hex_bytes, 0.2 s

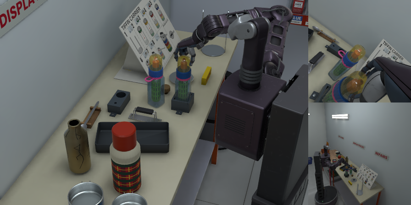R 106 960 1551, -3 100 1, -85 -3 52, 29, tips 12 13 104, 13 70 105, 5 38 52, -8 36 47, -18 35 43. Base. Camera 2030, -1 60 80, 100 1 0

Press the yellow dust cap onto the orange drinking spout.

7FF803809800800800D28800800800800800800800800800800800800800800800800800800
